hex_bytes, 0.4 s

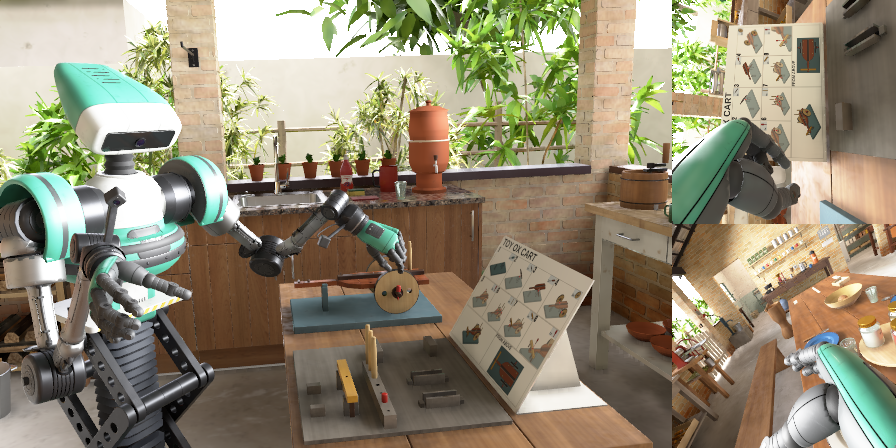R -251 252 769, 89 34 -30, -29 -8 -95, 96, tips 15 -12 123, 21 106 124, 4 106 125, -13 107 122, -28 104 102. L 132 400 1436, 37 83 42, -76 1 65, 10, tips 15 -29 124, 15 -64 126, 7 -44 74, -10 -40 66, -21 -39 59. Base. Camera 603, -1 19 98, 100 4 0

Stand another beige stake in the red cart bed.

800800800800800800000800800800800800800800800800800800800800800800BAF60E6048177EA835E5D800800800800800800800800800800800800800800800800800800
